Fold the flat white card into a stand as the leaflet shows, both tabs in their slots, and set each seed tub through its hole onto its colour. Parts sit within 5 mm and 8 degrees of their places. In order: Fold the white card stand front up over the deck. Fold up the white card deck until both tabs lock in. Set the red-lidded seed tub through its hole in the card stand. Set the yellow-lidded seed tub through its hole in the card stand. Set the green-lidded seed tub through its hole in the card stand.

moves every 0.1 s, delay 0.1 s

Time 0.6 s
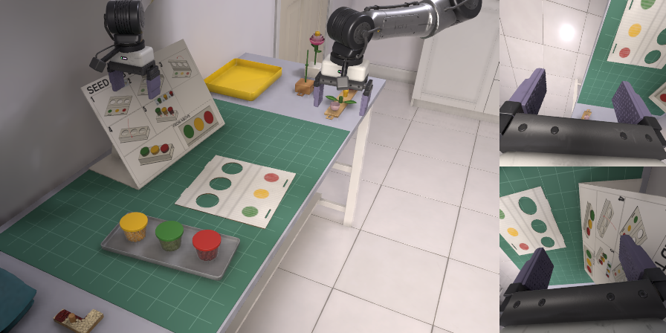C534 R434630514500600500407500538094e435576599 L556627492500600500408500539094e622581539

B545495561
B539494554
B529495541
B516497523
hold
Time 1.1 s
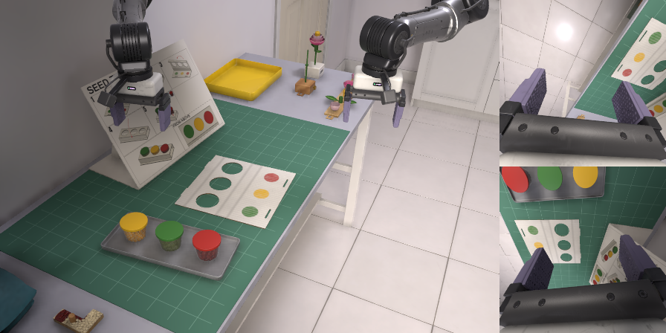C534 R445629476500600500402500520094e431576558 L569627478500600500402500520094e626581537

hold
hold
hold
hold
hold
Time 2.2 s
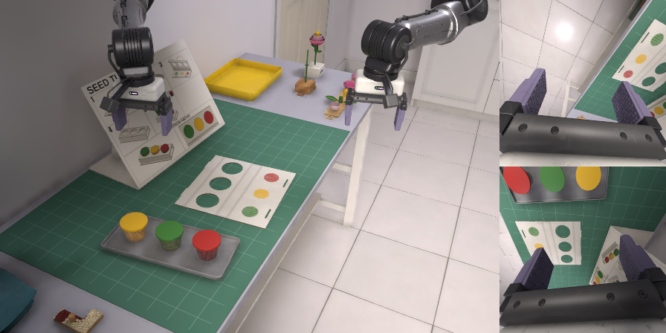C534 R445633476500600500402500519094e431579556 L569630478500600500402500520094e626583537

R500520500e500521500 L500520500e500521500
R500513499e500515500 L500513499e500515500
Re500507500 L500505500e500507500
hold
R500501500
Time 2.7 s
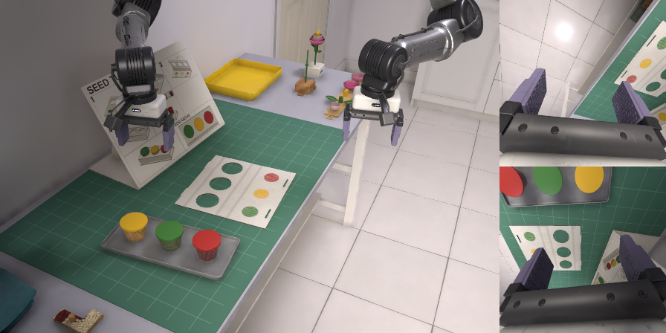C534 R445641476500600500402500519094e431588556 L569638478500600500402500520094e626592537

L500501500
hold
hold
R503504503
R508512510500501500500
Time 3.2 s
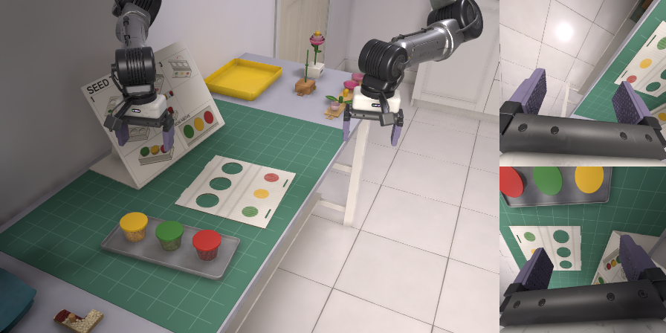C534 R445641476500600500402500519094e431588556 L569639478500600500402500520094e626592537

R515523519500502500500e510514517
R521532528500503500500e516519525
R527538536500504500500e520522532
R530539543500505500500e522522538
R532539547500505500500e524521542
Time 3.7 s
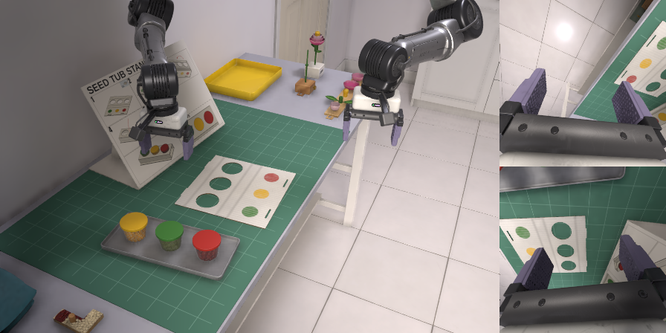C534 R456656490500600500403500525094e437595566 L569639478500600500402500520094e626592537

R531536549500505500500e525518544
R529531548500506500500e524514543
R525525544500506500500e521510540
R521519537500504500500e518507533
R515513527500503500500e514504525
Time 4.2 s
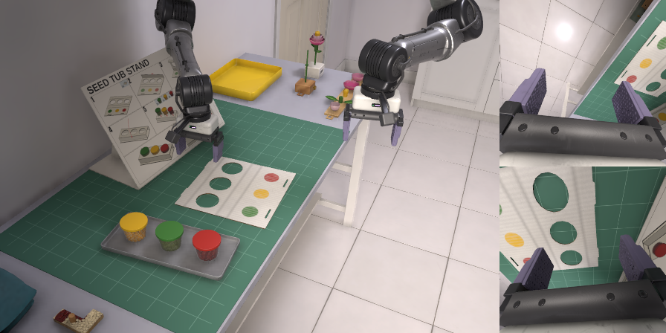C534 R471673515500600500406500534094e449604589 L569639478500600500402500520094e626592537

R509507516
R503503507500501500500
hold
R500500499
hold
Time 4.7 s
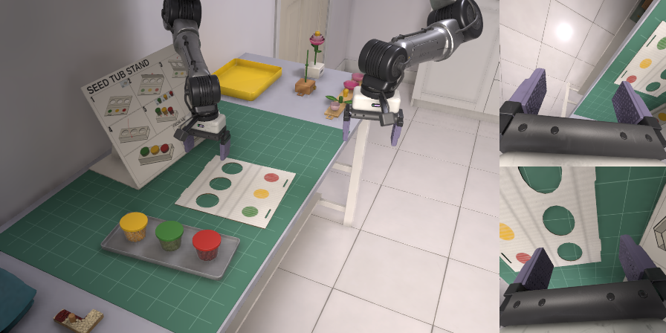C534 R474676521500600500407500537094e453605596 L569639478500600500402500520094e626592537

R500501500500500500478 L499501500500500501460
R499508499 L493507505501501504460
R497518498 L485515511503502508460
R496527496 L478523516504503511500
R495533495 L473529519503503511460
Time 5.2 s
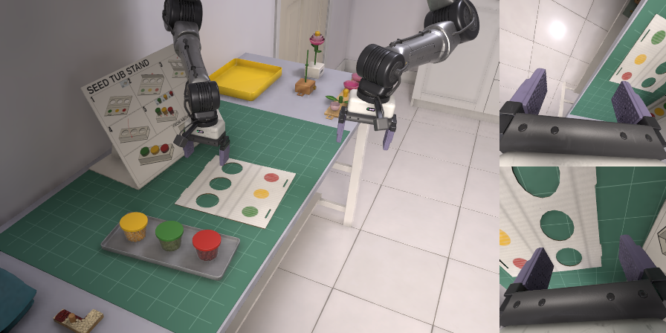C534 R473683520500600500407500537084e455606593 L563645482490599503403489522083e624595540

R496532496 L471531521503503511460
R496527497500501501500 L471531522503503511460
R498520498 L471530521503503511460
R499514499499500500469 L471530522504503511460
R500507500 L471530522504503511460
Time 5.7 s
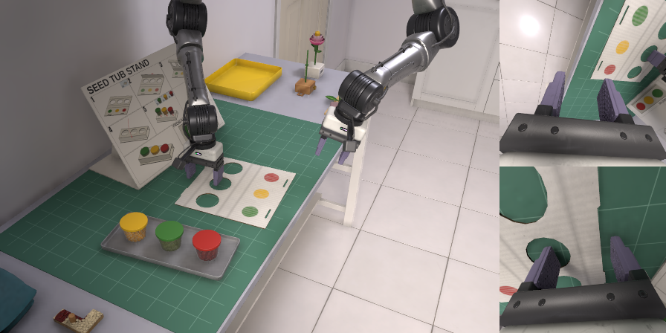C534 R472696519499600500407499537072e458606587 L549660492472596510408471526043e617599546

R500502500 L471531522503503511462
L472531520503502511500
L472531519503502511500
L473532518503503511500
L474533516503503511500
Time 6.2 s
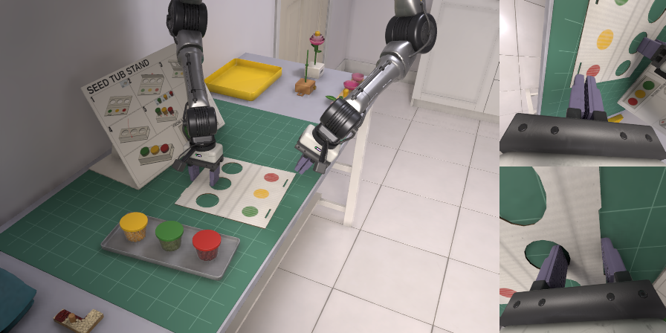C534 R472697519500600500407500537048e458606586 L532679504452586518419449528000e603604551

L477530512503503511500
L480526509503503511500
R500501500500500500492 L485520506502502507500
L490514504501500503500
L495508502
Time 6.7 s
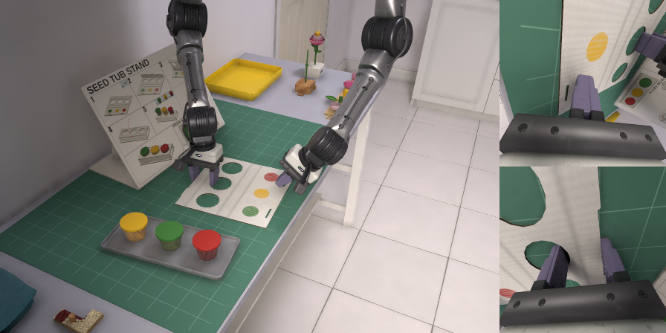C534 R472697519500600500407500537048e458606586 L522691509441577524429436529000e590604548

L499503501
hold
hold
hold
hold
R501499500502500504500
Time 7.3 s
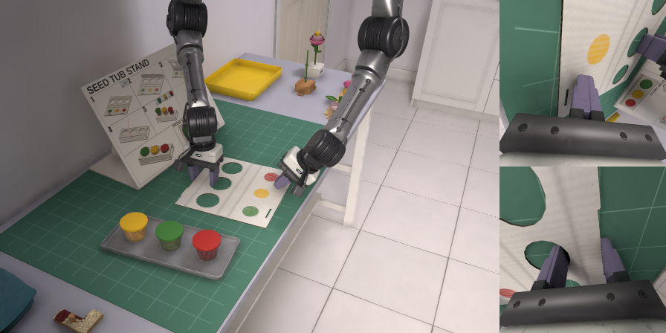C534 R472697519500600500407500537048e458606586 L522693509440577524429436528000e587604548

R501497499503500508500
R501496499504499510500
R500496500505500512500
R501496500505500513500
R501496501505500513513
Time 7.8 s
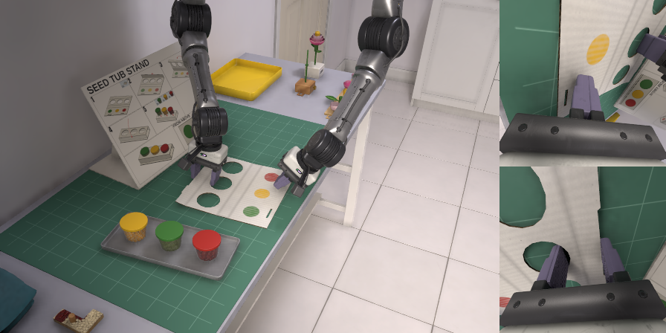C534 R472695518485599506408484536048e461606583 L522693509440577524429436528000e587604548

R500498501504500509500
hold
hold
hold
hold
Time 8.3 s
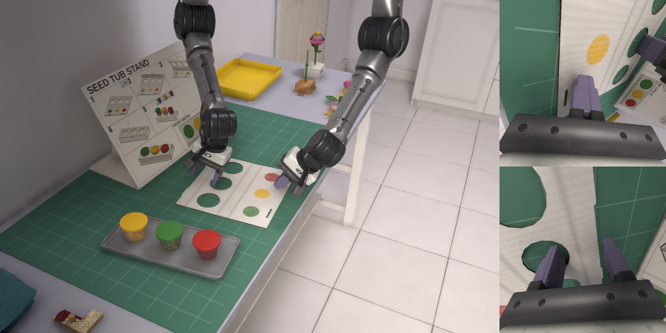C534 R472694519476597509410474535060e464606581 L522693509440577524429436528000e587604548

R500500500500500500500
R500503500497500493500
R499506501495500486500
R498507502494500484500
R498507501494500485500
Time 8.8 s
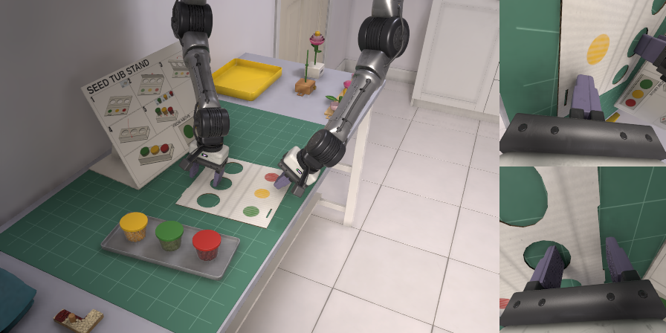C534 R472696519491600504407491536061e460606584 L522692509440577524429436528000e587604548

R498504500496500491500
R499502500498500497500
R500501500
R500501500500500500480
hold
hold
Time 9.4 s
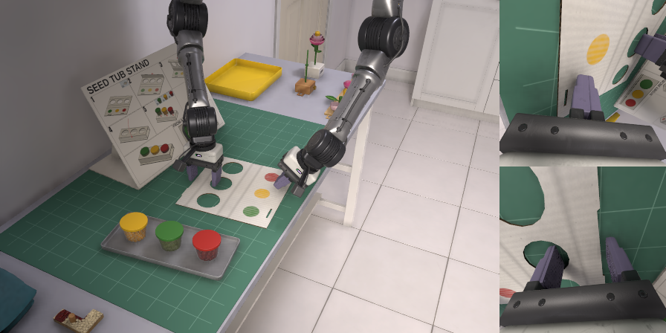C534 R472697519500600500407500536061e459606586 L522693509440577524429436528000e587604548

hold
hold
hold
R500500501500500501500
R501499500501500503491
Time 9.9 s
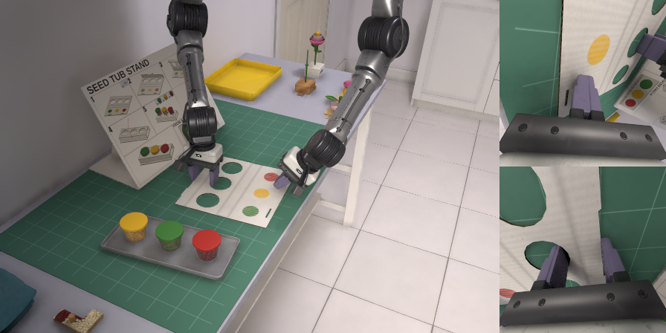C534 R472697519500600500407500536048e459606586 L522693509440577524429436528000e587604548

R502498500502500505500
R502497499503500507500
R501497499504500509500
R500497499504500510500
R500496500504501511500
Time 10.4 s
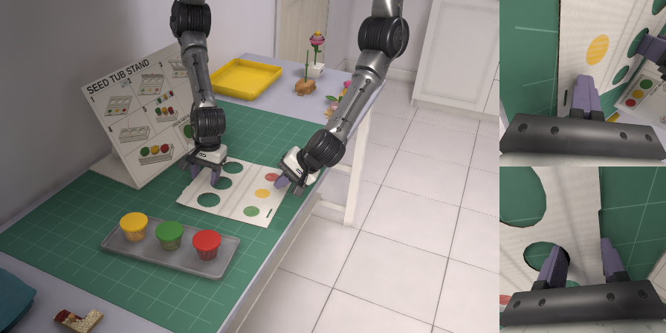C534 R472695518489599504408488536048e461606584 L522693509440577524429436528000e587604548

R500496501505501513500
R501497500506500515500
R501497500507500517500
R502497500507500518500
R503496500508500518500
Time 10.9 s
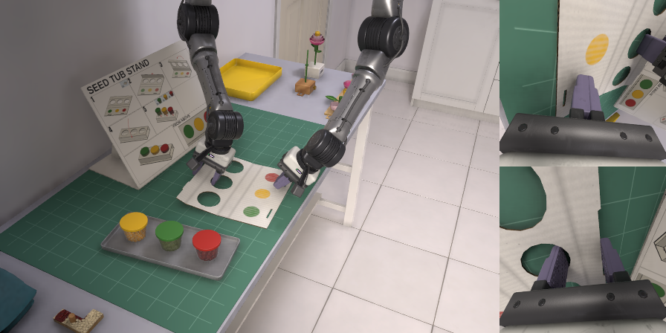C534 R472693518465593513414463534048e466606578 L522693509440577524429436528000e587604548

R503496499508500518495
R503495498507500518496
R503496498506500517515
R502497499504500510500
hold
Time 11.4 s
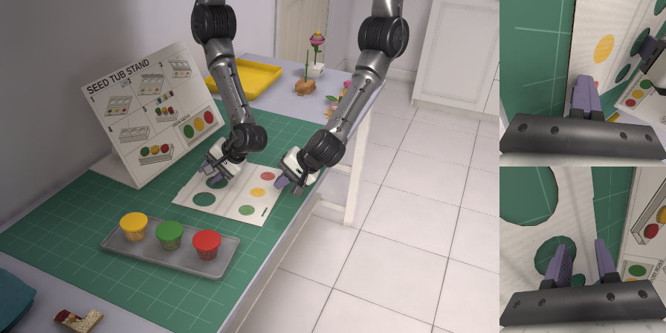C534 R474691518438575523430434528035e478602564 L522693509440577524429436528000e587604548

R499500501501500501500
hold
R501501500
R501500500499500498491
R499496501497500492500
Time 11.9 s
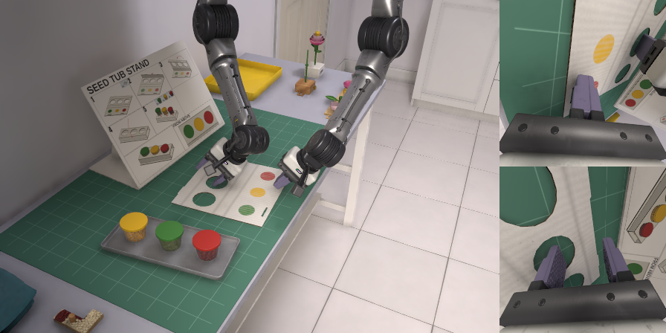C534 R474690518438574524431433527054e479602563 L522693509440577524429436528000e587604548

R497490502494500487460
R493489506493500484460e467510539
R493491508493500482460
R492494512493500482460
R491498516492500482466
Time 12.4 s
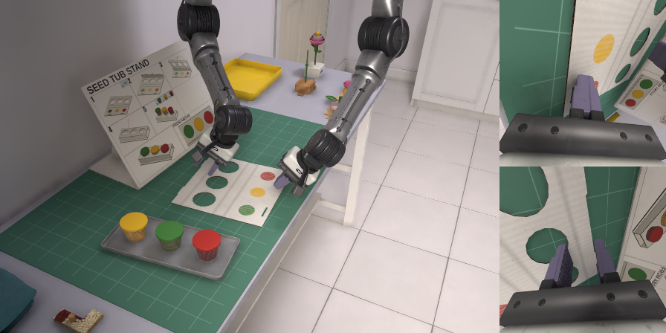C534 R471686521463592515415460533025e464606583 L522692509440577524429436528000e587604548

R490502520492500482500
R489504521493500482500
R490507519493500482500
R491510516492500482500
R494508510495500488500
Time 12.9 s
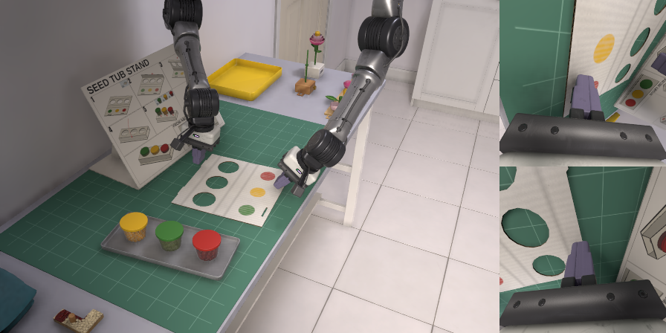C534 R466688530492600503407492537000e454605598 L522692509440577524429436528000e587604548

hold
R501500499499500499500
R501500499
hold
hold
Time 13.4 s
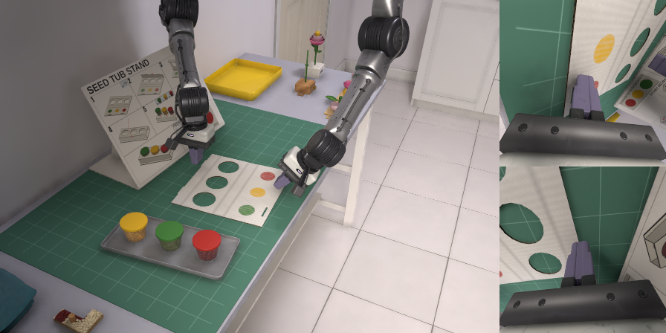C534 R465689532500600499407500537000e450604603 L522693509440577524429436528000e587604548

hold
hold
R501501501
hold
hold
hold
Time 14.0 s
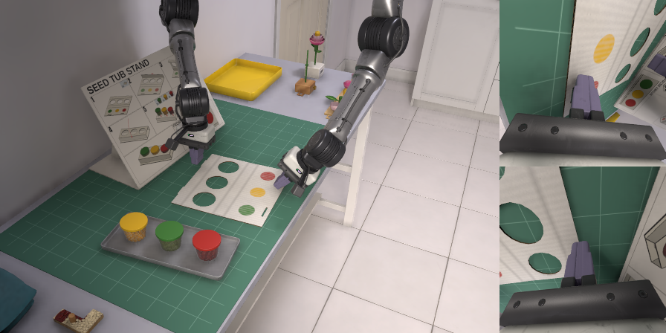C534 R466690532500600499407500537000e451604602 L522693509440577524429436528000e587604548

R500495500501500500540 L500496500
R500491498501500500540 L499494500
R501492493500500500540 L496499503
R503496488500500500540 L491506505
R504500485500500500540 L493506504500499500500
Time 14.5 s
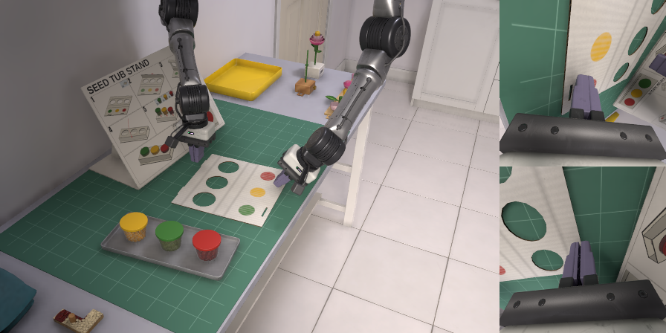C534 R466687531500600500407500537006e450604602 L521691510441577524429436528000e588604548

R504503484500500500540 L498502501
R506505483500500500540
R505505484500500500539
R503504487
R503502491
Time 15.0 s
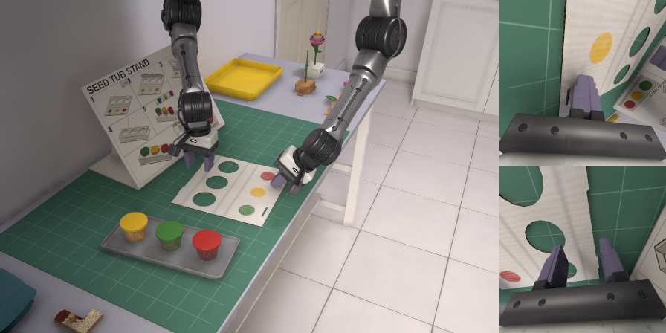C534 R469689522500600500407500537055e454605592 L519693511440577523428436528000e586604549

R502501495
hold
hold
hold
hold
hold
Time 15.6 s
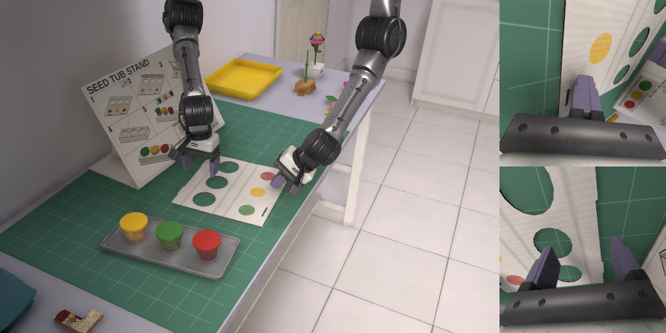C534 R469689520500600500407500537072e455606591 L519693511440577523428436528000e586604549

R499500500
R499500501
hold
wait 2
R500510500
R499520500 L500499500
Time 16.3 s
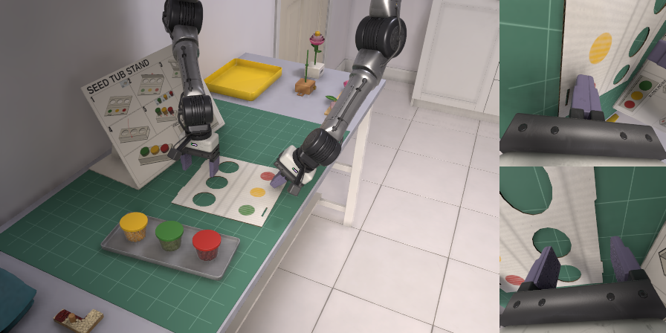C534 R469689520500600500407500537072e455606591 L519693511440577523428436528000e586604549

R500520499
R501513499
R500506500
hold
hold
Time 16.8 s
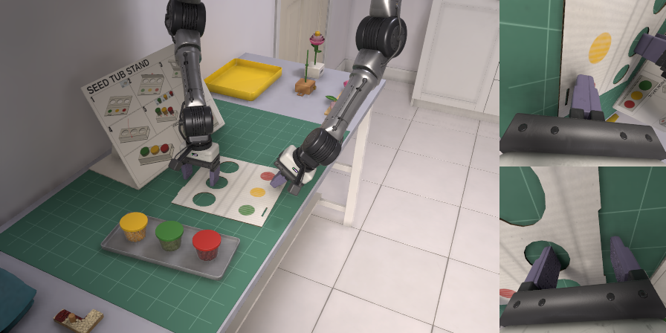C534 R469697520500600500407500537072e457606587 L519693511440577523428436528000e586604549

R500502501500500500469
hold
hold
L500500500
hold
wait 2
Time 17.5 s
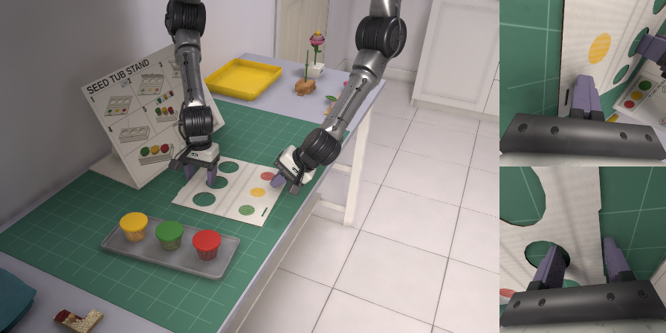C534 R469697520500600500407500537049e457606587 L519693511440577523428436528000e586605549

hold
hold
R500502500500500500491
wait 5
R500499500501499503500
R501497500502499506500
R501497500503499508500
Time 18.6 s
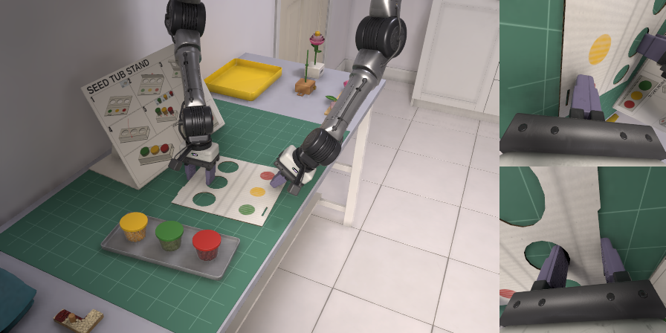C534 R469696520497600501407497536048e458606587 L519693511440577523428436528000e586605549

R501497500503500509500
R501497500504500510500
R500497500504500511500
R501497500505500513500
R501496500506500515500
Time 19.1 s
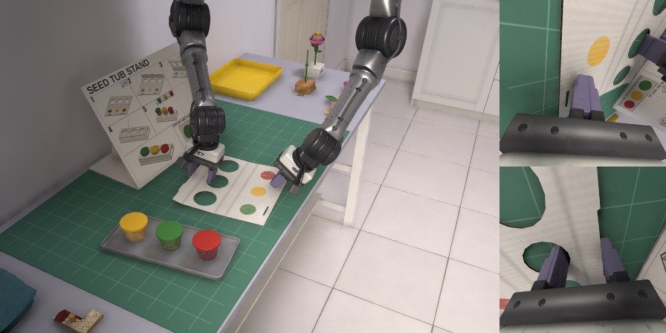C534 R469695520483598506408482535048e460606584 L519693511440577523428436528000e586605549

R501496500507500517500
R502496500508500518500
R502497500508500518500
R502497499508500519490
R503497499508500519500
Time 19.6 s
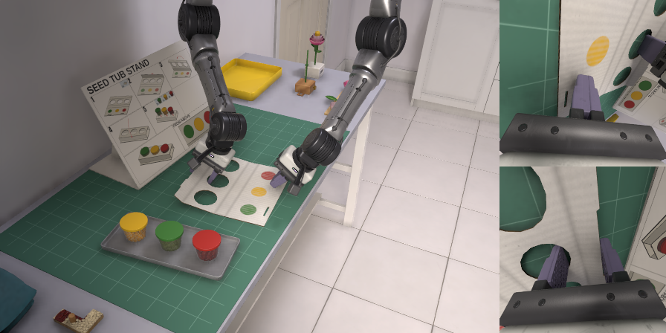C534 R470692519457589516417454532046e468605576 L519693511440577523428436528000e586605549

R503496499507500517510
R502497500505500511509
hold
hold
hold
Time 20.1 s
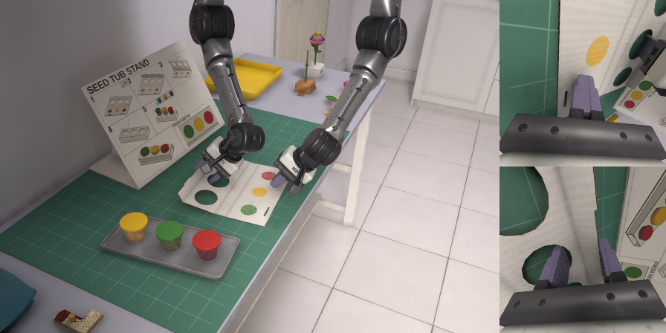C534 R471691519438575523430433527047e477603566 L519693511440577523428436528000e586605549

hold
R500500500499500499491
R499495500497500493500
R496489502494500486460
R493488506493500482460e467508540
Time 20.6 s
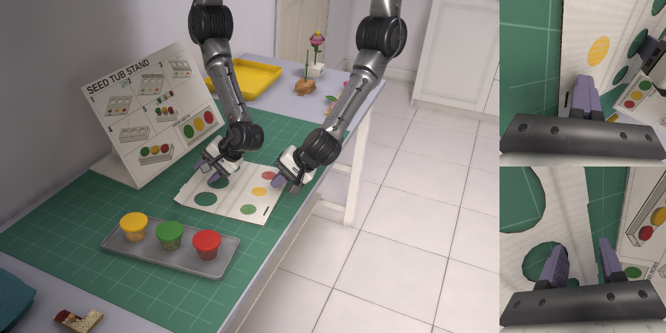C534 R471690519441577522428437528044e474604569 L520693511440577523428436528000e586605549

R492491509493500482465e468504537
R492495512493500482500
R491499517493500482500
R489503521493500482500
R489505521493500482500
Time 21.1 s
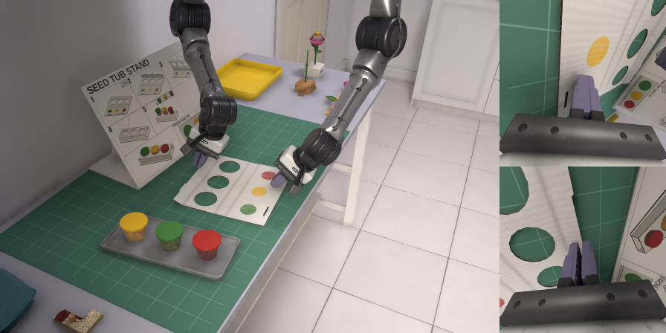C534 R467686526473596510410471534000e456606593 L519693511440577523428436528000e586604549

R490507518492500482500
R492509514493500483500
R495507508496500489500
R498503502
hold
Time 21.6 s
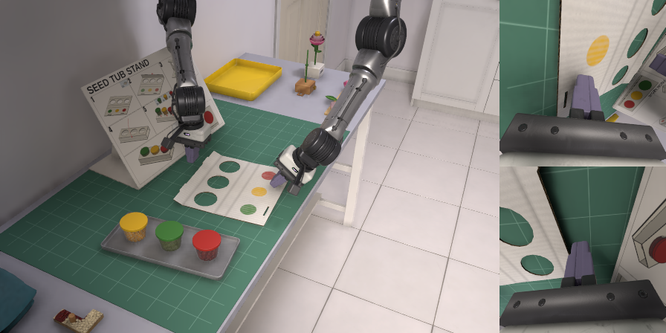C534 R462689533499600500407499536000e449604603 L519693511440577524429436528000e586604549

hold
hold
hold
R503514500 L502504501
R505525500 L503507502
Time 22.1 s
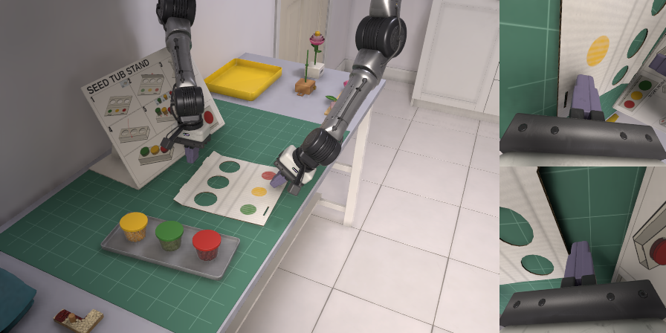C534 R462689533500600500407500536000e449604603 L519693511440577523428436528000e586604549

R507519499 L503508501
R506505498 L501506500
R506497498 L500506500
R508494496 L500507500
R510493495 L500507500
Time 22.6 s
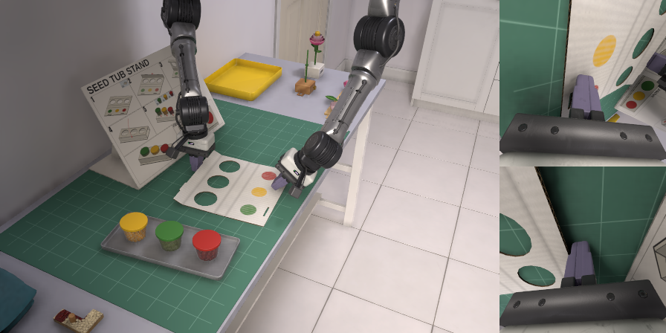C534 R466696533500600500407500536000e453605600 L520695511440576524429435528000e584604548

R515491494
R517491493
R518493492
R519496492
R520499492
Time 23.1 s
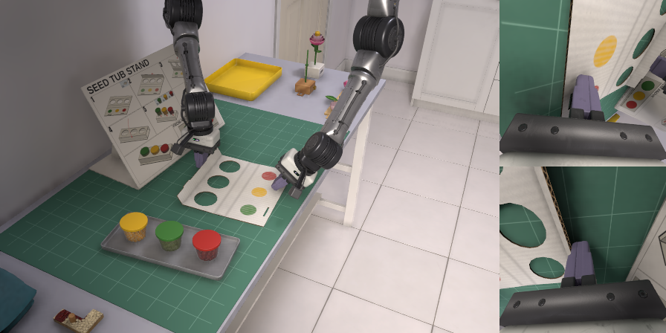C534 R469692531498600501406498535000e454605600 L520695511440576524429435527000e584604547

R518503492
R515506493
R514507494
R511510495
R507510497
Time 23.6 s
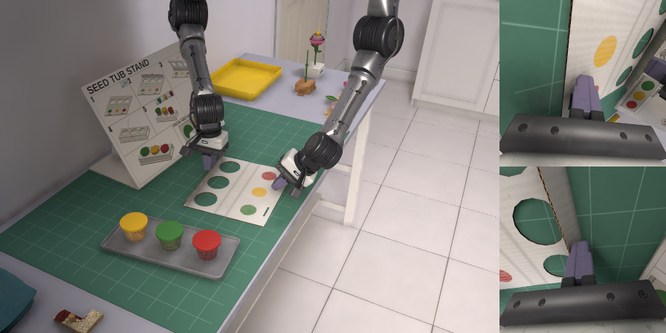C534 R475693529499600501407498536000e458606597 L520695511440576524429435527000e584604547

R503507498
R496499501
R490493503
R485496506
R484503506
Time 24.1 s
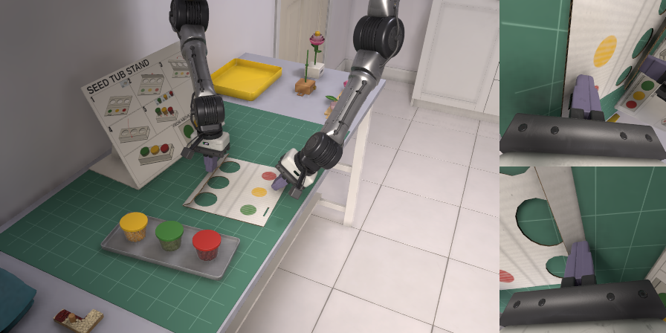C534 R475693529500600500407500536000e458606597 L520695511440576524429435527000e584604547

R490508503
R496509500
R501507499
R504502498
R504501498
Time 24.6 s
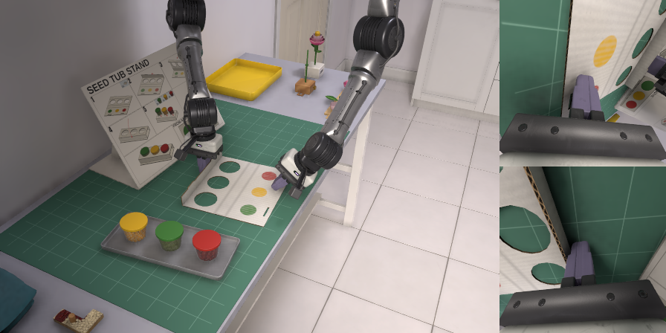C534 R471696530500600500407500536000e456606597 L520695511440576524429435527000e584604547

hold
hold
hold
R502500499
R504500498
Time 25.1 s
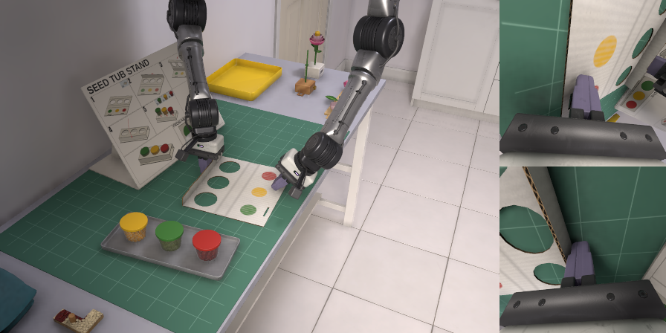C534 R472697530500600500407500536000e457606597 L520695511440576524429435527000e584604547

R505498498
R505495498
R505493498
R505491498
R505489498499500498500
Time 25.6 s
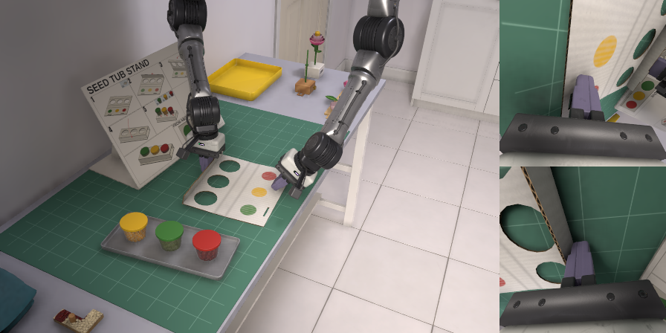C534 R472695530499600500407499536000e457606597 L520695511440576524429435527000e584604547

R506486497498500496500
R508484497498500495500
R509483496497500494500
R511482495497500493500
R513481495497500492500
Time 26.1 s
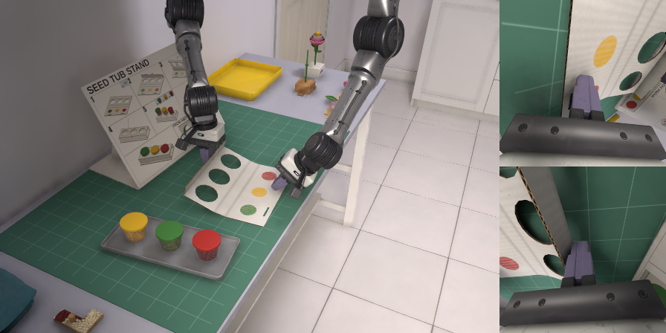C534 R474686529507600497407507536000e454605602 L520695511440576524429435527000e584604547

R516481494496500492500
R518482493496500492500e497499504
R519483492497500493500
R521485492498500495500
R522487491
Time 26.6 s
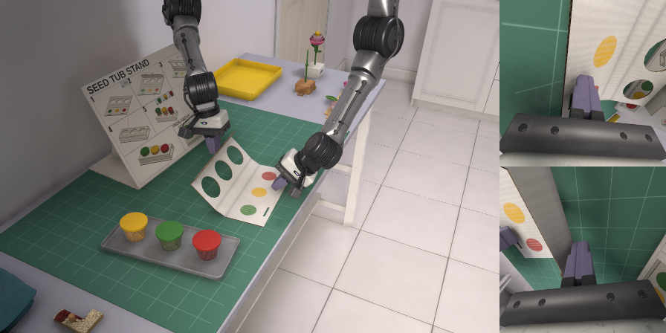C534 R481676527517598493408518535000e453605604 L520695511440576524429435527000e584604547

R523490491499500498500
R523493491
R524495491
R524497491
R523499491499500499500
